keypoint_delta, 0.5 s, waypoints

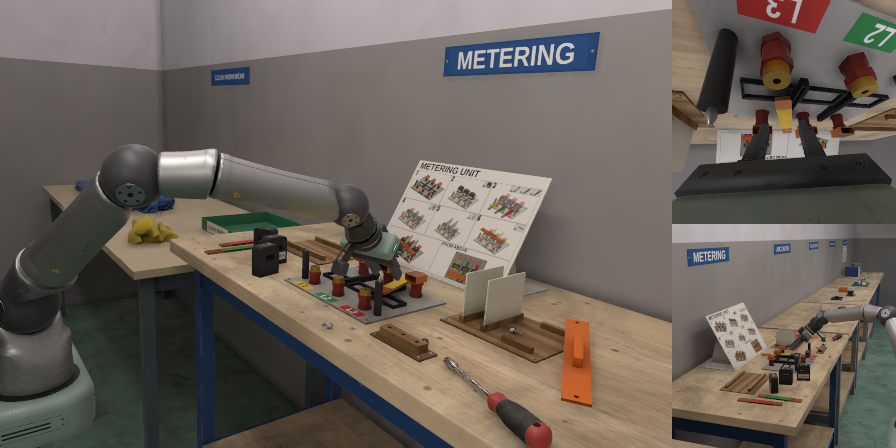R 119 320 1058, 41 71 58, -81 -1 58, 41. Base. Camera 385, 1 21 98, 100 -4 0

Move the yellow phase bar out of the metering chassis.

R515530524
